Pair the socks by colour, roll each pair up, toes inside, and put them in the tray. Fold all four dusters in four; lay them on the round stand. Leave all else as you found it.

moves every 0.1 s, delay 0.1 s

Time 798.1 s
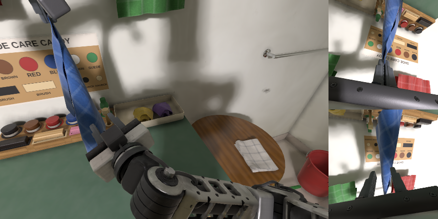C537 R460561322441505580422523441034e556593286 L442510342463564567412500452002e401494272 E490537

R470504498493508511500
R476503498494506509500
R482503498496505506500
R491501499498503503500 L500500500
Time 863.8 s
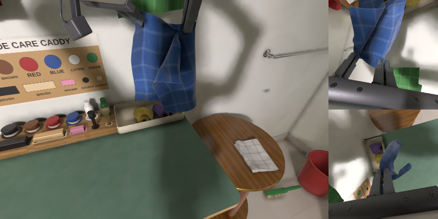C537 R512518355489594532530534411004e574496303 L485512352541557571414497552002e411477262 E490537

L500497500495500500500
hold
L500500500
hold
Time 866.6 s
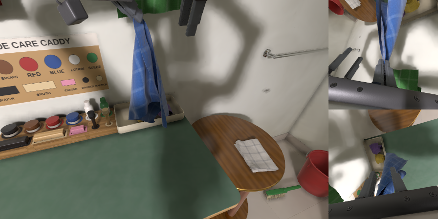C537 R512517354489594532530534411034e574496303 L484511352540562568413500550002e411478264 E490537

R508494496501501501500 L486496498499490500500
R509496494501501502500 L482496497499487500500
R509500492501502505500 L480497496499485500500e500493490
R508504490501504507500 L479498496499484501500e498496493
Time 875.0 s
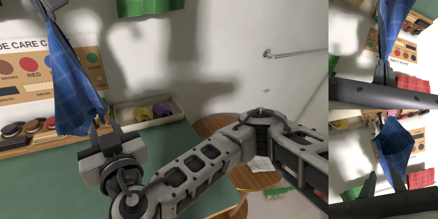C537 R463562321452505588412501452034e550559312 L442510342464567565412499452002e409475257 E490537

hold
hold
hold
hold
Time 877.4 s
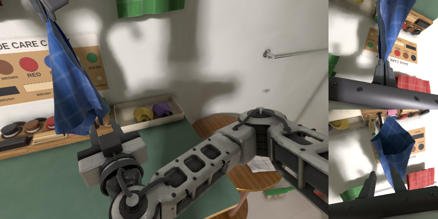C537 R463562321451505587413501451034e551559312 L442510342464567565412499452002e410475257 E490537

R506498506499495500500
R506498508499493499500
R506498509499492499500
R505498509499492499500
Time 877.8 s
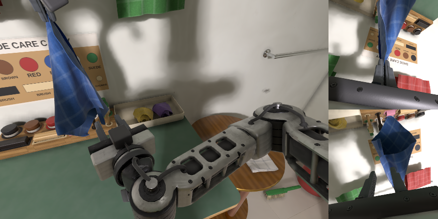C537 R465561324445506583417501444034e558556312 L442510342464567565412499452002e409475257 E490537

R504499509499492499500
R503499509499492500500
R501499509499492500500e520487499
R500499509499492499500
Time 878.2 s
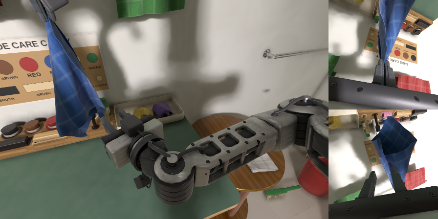C537 R467561328435508576424500435034e568552312 L442510342464567565412499452002e409475257 E490537

R499500509499492499500
R498500508499492499500
R497500508499492499500
R496500508499492499500
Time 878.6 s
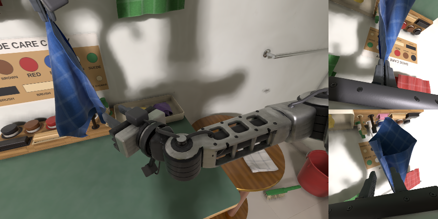C537 R466561332426510566434500425034e577546311 L442510341464567565412499452002e409475257 E490537

R495500507499492499500
R493501507499492499500
R492502508499492499500
R490502508499492499500
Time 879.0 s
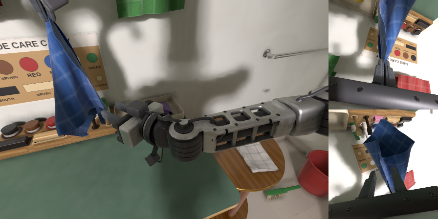C537 R463561335419512557442500418034e579545310 L442510341464567565412499452002e409475257 E490537

R488502508499492499500
R487502509500493500500e494496503
R486503510500495500500
R485503510
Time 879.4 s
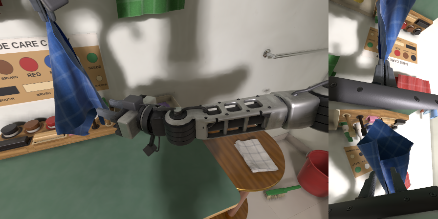C537 R457562339413513548452500412034e576542312 L442510342464567565412499452002e409475257 E490537

R484502509500499500500
R484503507
R487502506
R491501504
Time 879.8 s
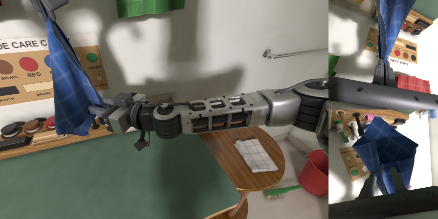C537 R451563342413513547453500412034e571543313 L442509341464567565412499452002e410475257 E490537

R496501502
hold
hold
hold
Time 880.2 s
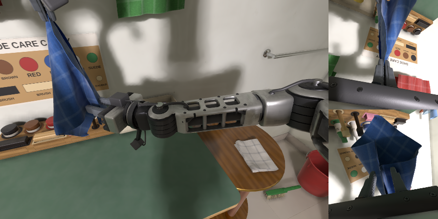C537 R450563343413513547453500412034e569544314 L442509341464567565412499452002e410475257 E490537

hold
hold
hold
hold
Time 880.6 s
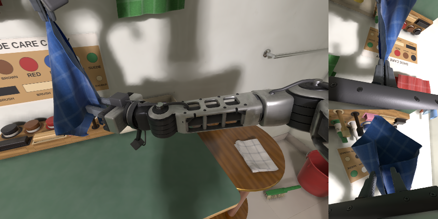C537 R450563343413513547453500412034e569544314 L442509341464567565412499452002e410475257 E490537

hold
hold
hold
R500500500500500500493
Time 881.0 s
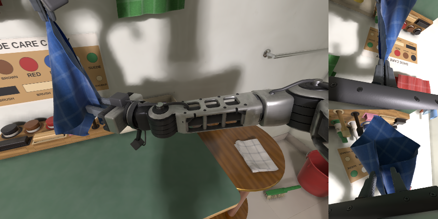C537 R450563343413513547453500412034e569544314 L442510341464567565412499452002e410475257 E490537

hold
R500500500500500500493
hold
R500500500500500500493
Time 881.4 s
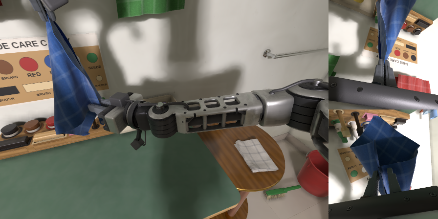C537 R450563343413513547453500412020e569544314 L442509342464567565412499452002e409475257 E490537

hold
R500500500500500500495
hold
R500500500500500500497
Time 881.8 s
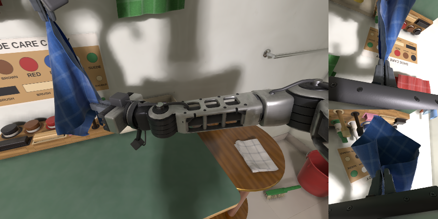C537 R450563343413513547453500412007e569544314 L442509342464567565412499452002e410475257 E490537

hold
hold
hold
R500500500500500500497
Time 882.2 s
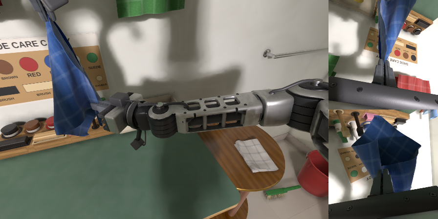C537 R450563343413513547453500412002e569544314 L442509341464567565412499452002e410475257 E490537

hold
hold
R500500500500500500504
hold
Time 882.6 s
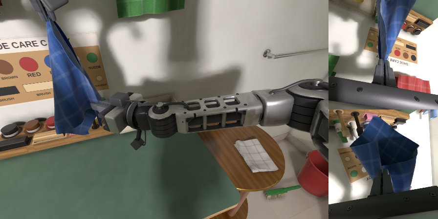C537 R450563343413513547453500412002e569544314 L442509342464567565412499452002e410475257 E490537

hold
hold
hold
hold
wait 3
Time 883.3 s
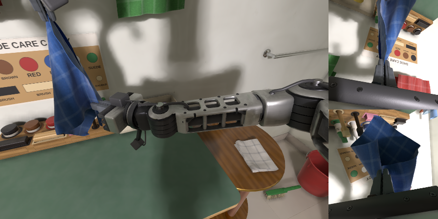C537 R450563343413513547453500412002e569544314 L442509342464567565412499452002e410475257 E490537

hold
hold
hold
R505498496500500497500 L500500500500499498500
R511496492501499494500 L500500500500499497500
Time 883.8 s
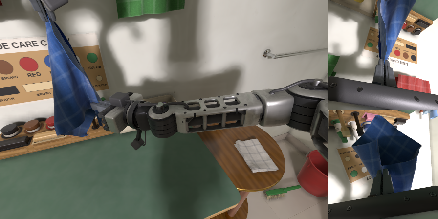C537 R450563343413513547453500412002e569544314 L442509341464567565412499452002e410475257 E490537

R517494488503499492500 L500500499499498495500
R521493485504499490500 L501501499499497494500
R523491484504498488500e514453494 L501501499499497493500
R523490486504498487500e512450492 L500500499500497492500
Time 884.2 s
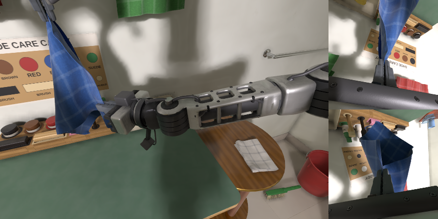C537 R458560337414523546455510411002e576527312 L442510341467570563414506449002e408476257 E490537

R521490489503498486500 L500500499500496492500
R519491492503498487500 L501501499499495490500
R519492494504498488500 L501502498499495489500
R517491495504498488500 L501500497499495488500
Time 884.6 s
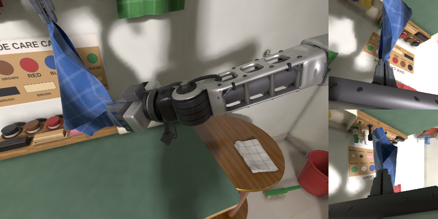C537 R466557333418536545460521411002e579513309 L443511341472575561418515444002e407477257 E490537

R516490495503499488500 L501500495499494487500
R516491497503499489500 L501500495499494487500
R515491498503498489500 L502501495499495488500
R515491498504498489500 L503501495499495488500
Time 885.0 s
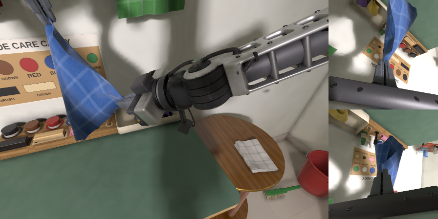C537 R473553331424547546467532412002e580496301 L443511339482580557428529437002e403479257 E490537

R514491498504498488500e488459468 L503500494499494487500e494503495
R514491499503499488500e483458464 L502500494499494487500e494503494
R513490500503499489500e479460461 L502499494499494487500
R512490501504499489500e476465461 L503500494499495488500
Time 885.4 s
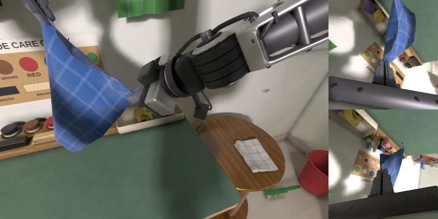C537 R481548330433558547476543413002e573475283 L444510336494584555441541430002e399480254 E490537

R511491502503499491500e480474468 L502501495499496490500
R509492502502499493500e488485478 L502501496499497492500
R507494502502499494500e496492487 L502500497499497492500
R507493502502499494500e501496491 L502500498499496492500
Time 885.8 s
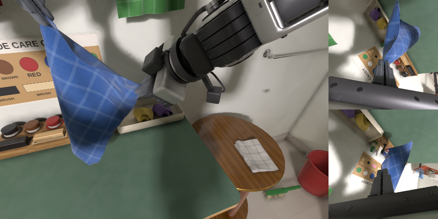C537 R485545331439563548483548414002e568467274 L445510334502585553451548427002e397482253 E490537

R508492502502499493500e508500495 L502501497499496491500
R509491501502499492500e519507504 L502501496499495490500
R511490501503498491500e526512510 L502501495499495489500
R512489502503498490500e524513510 L503502495499495488500
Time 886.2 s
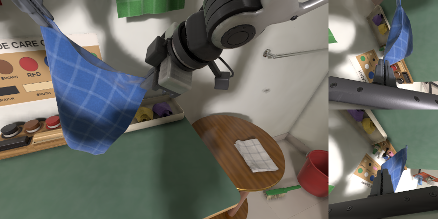C537 R489540332447568550490553416002e575469273 L446511333512584552465553423002e393484251 E490537

R512489502503499490500e519512508 L503503495499494487500
R511488502503499490500e515510507 L503503495499494487500
R511488503503498490500e511509506 L504503494499495488500
R510487504503498490500e508507506 L504503493499495488500
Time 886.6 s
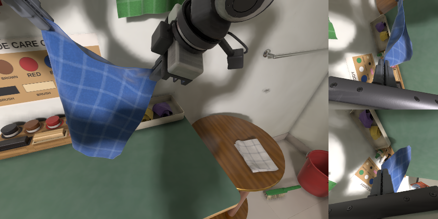C537 R494535333456574552500558418002e582474277 L447512330523582553482557420002e389488249 E490537

R510487504503499490500e506506506 L503503493499494487500
R509486504503499491500e504505505 L503504493498494487500
R508487504503499491500e502505506 L504505493498495487500
R508486504503499491500e501505506 L504505492499495487500
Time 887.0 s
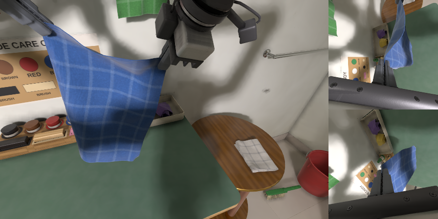C537 R498530334466577554511560421002e583476279 L449514327534578553500557418002e384492246 E490537

R508486505503499491500e500505506 L504506490499494488500
R507486504503499492500e499504506 L505507489499494488500
R506486504502499493500 L506507488499495488500
R505486504502499493500 L506508488499495488500
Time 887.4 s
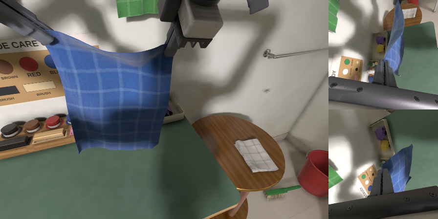C537 R501524336474579556519561423002e583478281 L451516324542572555515554417002e381495242 E490537

R504488503502499494500 L505507491499496491500
R503492502502499496500 L503505493499498494500
R501496502 L502502496499499497500
R500499501500500499500 L501501499
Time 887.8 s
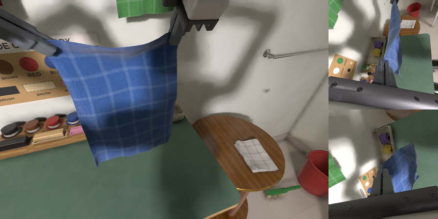C537 R503519337480579558525561425002e582477281 L453519319549566556527550418002e377500238 E490537

hold
hold
hold
hold
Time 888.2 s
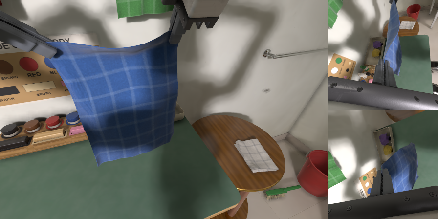C537 R503519337481579558525561425002e582476281 L453519319549566556528550418002e377500238 E490537

hold
hold
hold
hold
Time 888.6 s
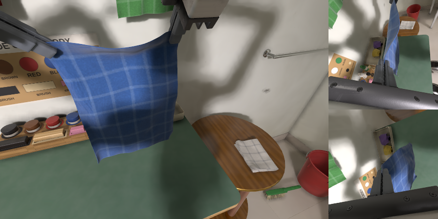C537 R503519337481579558525561425002e582476281 L453519319549566556528550418002e377500238 E490537

hold
hold
hold
hold
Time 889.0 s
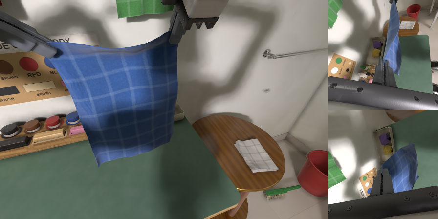C537 R503519337481579558525561425002e582476281 L453519319549566556528550418002e377500238 E490537

hold
hold
hold
hold
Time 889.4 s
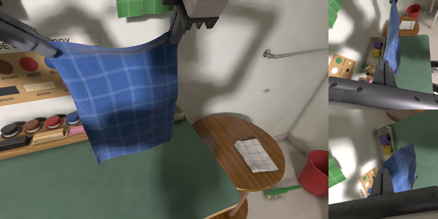C537 R503519337481579558525561425002e582476281 L453519319549566556528550418002e377500238 E490537

hold
hold
hold
hold
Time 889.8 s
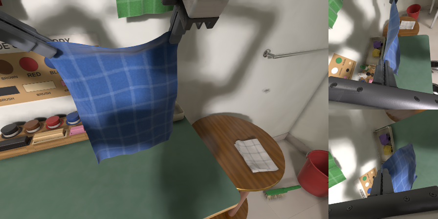C537 R503519337481579558525561425002e582476281 L453519319549566556528550418002e377500238 E490537

hold
hold
hold
hold
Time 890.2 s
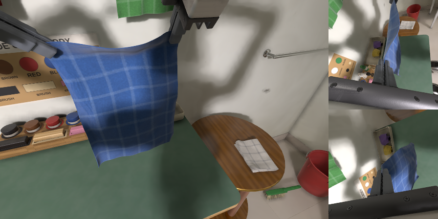C537 R503519337481579558525561425002e582476281 L453519319549566556528550418002e377500238 E490537

hold
R501502498 L500501498
R502504495499500500500 L501504496499499499500
R503506493498500499500 L502506493498499499500
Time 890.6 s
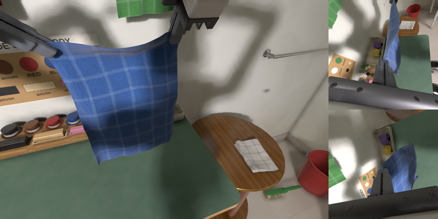C537 R503519337481579558525561425002e582476281 L453519319549567556528550418002e377500238 E490537

R503507491498500499500 L502508490498500499500
R504509490497500499500 L502509489497500499500
R504510489497500499500 L503509489497500499500
R505511490497500499500e506508506 L504510490497500499500
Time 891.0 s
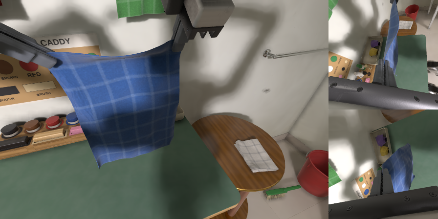C537 R505523333482582555526558423002e584477280 L454523315550568554529546416002e376502236 E490537

R504510490497499499500e506508507 L504510490496500499500
R504510490497499499500 L503511490496500499500
R504511490497500499500 L503511489497500499500
R503511490497500499500 L503511490498500499500
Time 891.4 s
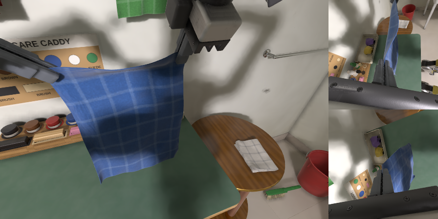C537 R506527329482584552527555421002e586480282 L455527311551570551529542414002e375503235 E490537

R503511491498500499500 L503510491498500499500
R503511491498500499500 L503511491e499502495
R503510492 L503510492499500500500
R503508494 L502508494499500500500
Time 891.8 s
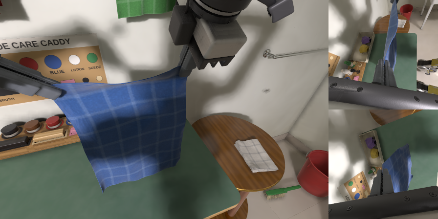C537 R508532324483586548528551419002e587481282 L457532306551570549530539413002e374505233 E490537

R502506496499500500500 L501506496
L501503498499500499500
R500501499
hold
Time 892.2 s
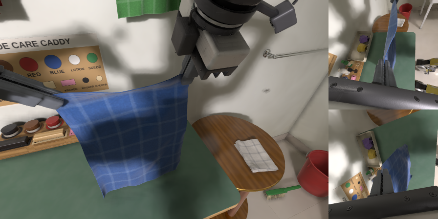C537 R508534323483586548528551418002e588481282 L457534304552570548530538413002e373506233 E490537

hold
hold
hold
hold
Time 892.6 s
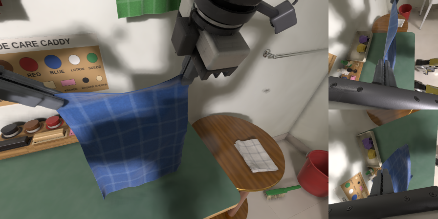C537 R508535323483586548528550418002e588481282 L457534304552570548530538412002e373506233 E490537

hold
hold
R500501500 L500501500
R499504502 L499505502
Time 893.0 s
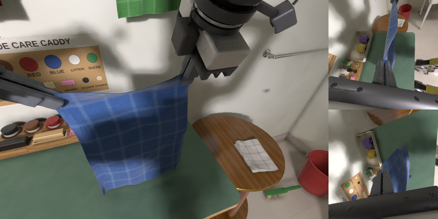C537 R508535323483586548528550418002e588481282 L457534304552570548530538412002e373506233 E490537

R498509505500500499500 L498509505
R497514509 L497514508500500501500
R496518511 L496518511
R495519514e492503509 L495520514501500501500
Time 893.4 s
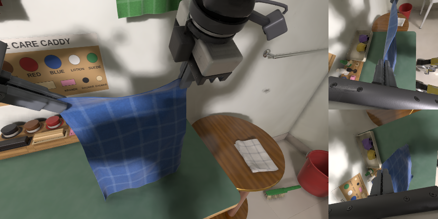C537 R508538325484586548528550418002e587482284 L457538306552571548530538412002e373507234 E490537

R495519515e491503509 L494519516502500501500
R494518516e491504511 L494518516503500501500
R494518518501500500500 L494518517503500501500
R494518518 L493518518503500501500
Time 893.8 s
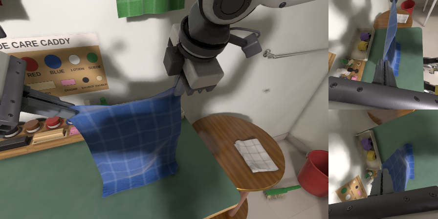C537 R505547332484586548528550418002e582484290 L454548314551570550529541414002e373509238 E490537

R494517518501500501500 L493517518503499501500
R494516518 L493516518503499501500
R494516519501500500500 L493516519503500501500
R493517519501500500500 L493516519503500501500
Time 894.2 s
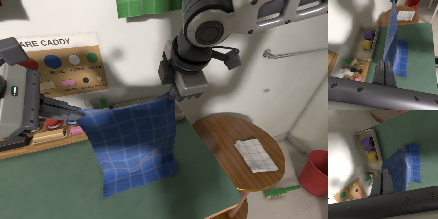C537 R503554339484586549528551419002e579487294 L452554321549569553529545415002e373511241 E490537

R493517519e488507510 L493517518503500501500
R494517518 L493517518503500501500
R494517517501500500500 L493517518503500501500
R494517518 L494517518
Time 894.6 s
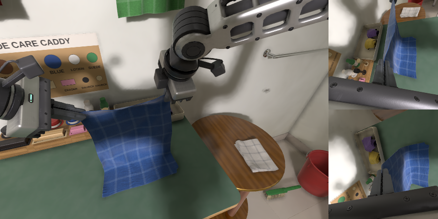C537 R500562348484585549528552419002e572491300 L448562330549567556528549418002e374513247 E490537

R494517518 L494518517
R494518517 L494518517501499500500
R494518516 L494518517
R494518517 L494518517
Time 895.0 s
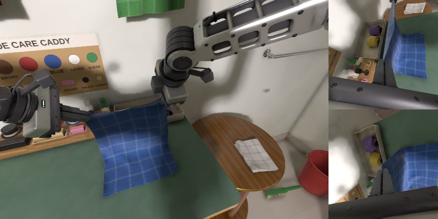C537 R497569355484585550528552419002e569495304 L446569337548566557528551418002e375515251 E490537

R494518517e494520512 L493517517501500500500
R494519517 L493518517
R495519517 L494518517501500501500
R495518517 L494518517
